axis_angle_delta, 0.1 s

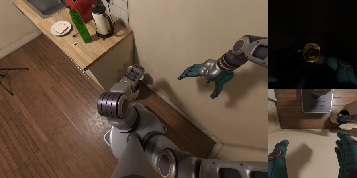R 525 -83 1033, 0 0 -100, 0 100 0, 202, tips 0 -119 232, 37 116 235, 0 116 235, -37 116 235. L 396 475 98, -7 16 -98, 92 39 0, 58, tips 0 42 231, 37 -41 235, 0 -44 235, -37 -29 232. Camera 17 40 1698, 26 25 -93, 68 -73 0

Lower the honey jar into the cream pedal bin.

right position: 0.0 0.0 0.0; rotation: 0.54 -0.84 -0.02 0.1; thumb: 0.0 0.0 0.0; index: 0.0 0.0 0.0; middle: 0.0 0.0 0.0; ring: 0.0 0.0 0.0
left position: 0.0 -0.1 -0.5; rotation: 0.49 -0.87 0.02 0.1; gripper: 4.3; thumb: 0.0 -2.0 -0.6; index: 0.0 1.3 -0.3; middle: 0.0 1.9 -0.5; ring: 0.0 0.0 0.0
